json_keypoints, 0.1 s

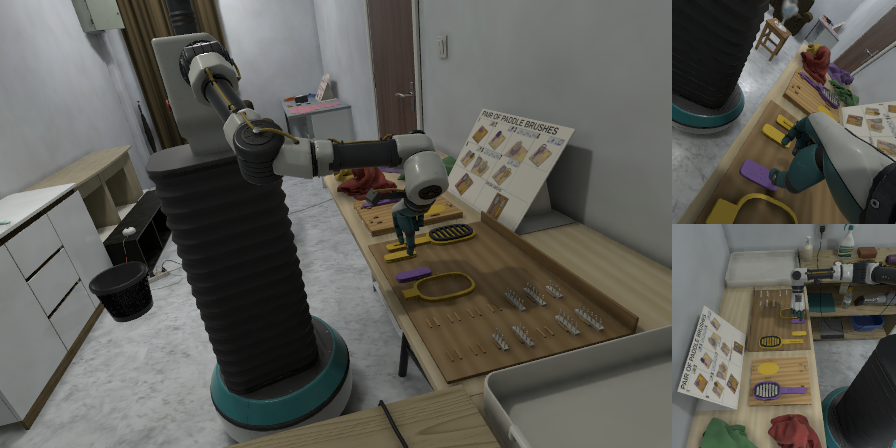R 326 -517 90, 1 1 -100, 19 98 1, 25, tips 15 19 124, 15 75 125, 6 43 74, -10 40 66, -22 39 59. Base. Camera -50 -1197 525, 27 86 -42, 92 -36 -14
{"arm": {"points": [325.0, -517.6, 209.8, 321.4, -539.0, 89.6, 330.1, -494.8, 90.0], "thumb": [15.0, 19.0, 124.4], "index": [15.5, 75.1, 125.1], "middle": [6.0, 43.1, 74.2], "ring": [-9.7, 40.3, 66.2], "little": [-21.6, 39.1, 59.4]}, "base": [0.0, 0.0, 0.000]}

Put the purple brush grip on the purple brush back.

{"arm": {"points": [314.3, -533.9, 186.5, 310.2, -556.0, 66.5, 318.7, -511.6, 66.5], "thumb": [15.1, 19.0, 124.4], "middle": [5.7, 43.2, 74.0], "ring": [-9.5, 40.3, 65.9], "little": [-21.2, 39.3, 59.6]}, "base": [0.0, -0.1, 0.000]}
